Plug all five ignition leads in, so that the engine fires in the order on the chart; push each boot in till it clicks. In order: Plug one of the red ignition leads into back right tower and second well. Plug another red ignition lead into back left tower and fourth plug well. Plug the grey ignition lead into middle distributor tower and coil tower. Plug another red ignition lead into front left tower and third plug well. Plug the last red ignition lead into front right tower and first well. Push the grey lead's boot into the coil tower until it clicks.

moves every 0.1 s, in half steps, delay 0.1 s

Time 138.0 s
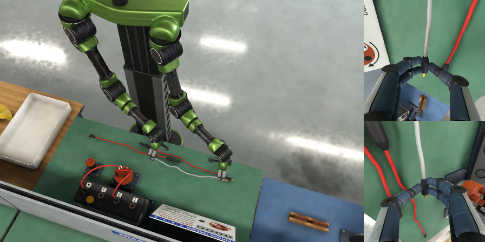C559 R451951461471589465466456417008t500488643i512513646m488513646e402872525 L551947424498589455529544585009t500514644i512487646m488488646e492878500

hold
hold
hold
hold
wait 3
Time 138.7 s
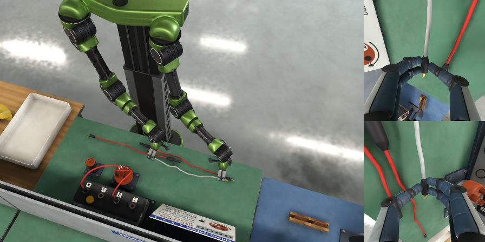C559 R451951461471589465466456417008t500488643i512513646m488513646e402872525 L551947424498589455529544585009t500514644i512487646m488488646e492878500

hold
hold
hold
hold
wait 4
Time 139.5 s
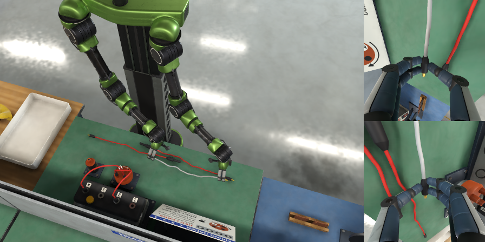C559 R451951461471589465466456417008t500488643i512513646m488513646e402872525 L551947424498589455529544585009t500514644i512487646m488488646e492878500

hold
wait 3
R492480503494504494500 L492480503496498508500
R486462503485506488500 L482464502493494515500
R467446503476512481500 L458454502488490527500
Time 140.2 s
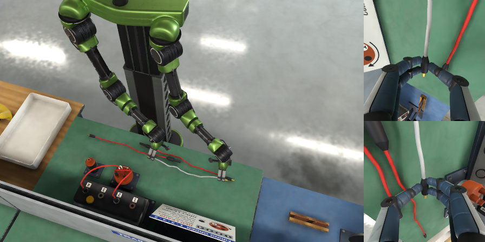C559 R451950461471589464466456417008t500488643i512513646m488513646e401872525 L551947424497589455529544585009t500514644i512487646m488488646e492878500

R450442502471516476500 L431454503487488536500
R432444500465518472500 L404462504487486543500
R422450500462520471500 L386470501488484546500
R414454496462520471500 L371478500491484548500t500481492i500518492m500517493
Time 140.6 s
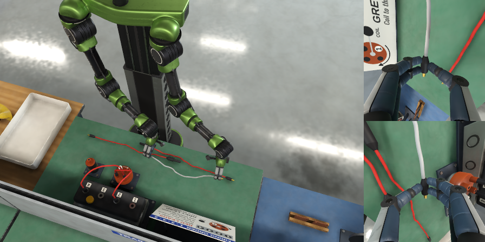C559 R445942460479586454454450427008t500488643i512513646m488513646e389878536 L542940424486584448515553583009t500514644i512487646m488488646e490879503

R411456495462520471500 L365482500493484547500t500479490i500520490m500519491
R411458493463520473500t500521490i500477488m500478489 L358484500494484544500t500476488i500522489m500521490
R413460494466518474500 L355484503496486544500
R413462494466518476500 L353484504497486541500
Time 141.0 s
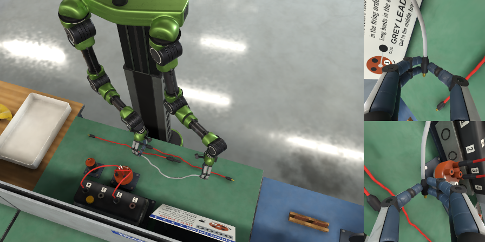C559 R431935459487578439438446443008t500488643i512513646m488513646e375881551 L521937423471577443493558581009t500514644i512488646m488488646e485881509

R413462494468516475500 L353482504497488541500
R411464493469516477500 L354480506499488539500
R411464493469516477500 L354478506499490539500
R409464493471516478500 L355478508499490539500
